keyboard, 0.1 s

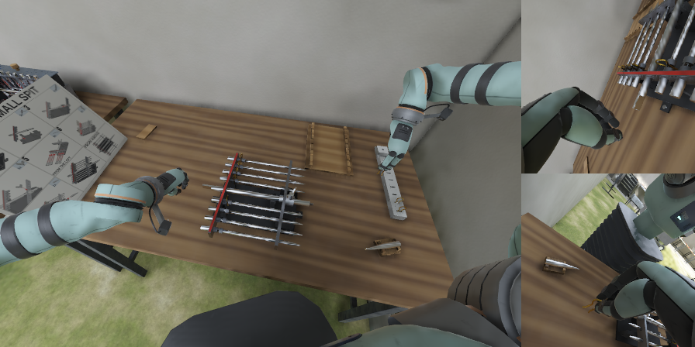R 341 416 366, 2 100 0, -49 1 -87, 0, tips 12 34 105, 17 44 106, 3 45 105. L -208 471 324, -14 93 33, -47 23 -85, 3, tips 13 -32 105, 18 -47 105, 3 -47 105. Base. Camera 612, 2 78 63, 100 -2 0

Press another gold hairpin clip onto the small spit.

R> a22 s4 e3
